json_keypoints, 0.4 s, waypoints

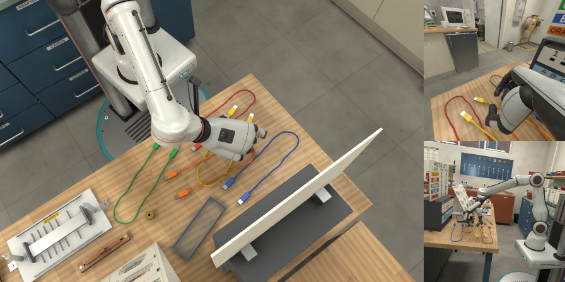R 563 15 49, -21 45 -87, 91 42 0, 12, tips 25 43 155, 25 90 156, 9 62 105, -14 57 94, -30 56 85. Base. Camera 838 -335 955, -31 26 -91, 71 70 -4
{"arm": {"points": [588.8, -38.9, 153.2, 548.9, 8.1, 49.0, 578.0, 21.7, 49.0], "thumb": [24.5, 42.7, 154.5], "index": [24.6, 90.5, 156.5], "middle": [8.7, 61.9, 105.3], "ring": [-14.0, 57.2, 93.8], "little": [-30.1, 55.6, 84.7]}, "base": [0.0, 0.0, 0.000]}

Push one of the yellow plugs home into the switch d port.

{"arm": {"points": [582.2, -7.1, 146.5, 542.2, 39.8, 42.2, 571.4, 53.5, 42.2], "index": [24.5, 90.0, 156.5], "middle": [8.5, 61.5, 105.8], "ring": [-14.2, 56.9, 93.4], "little": [-30.4, 55.6, 84.8]}}
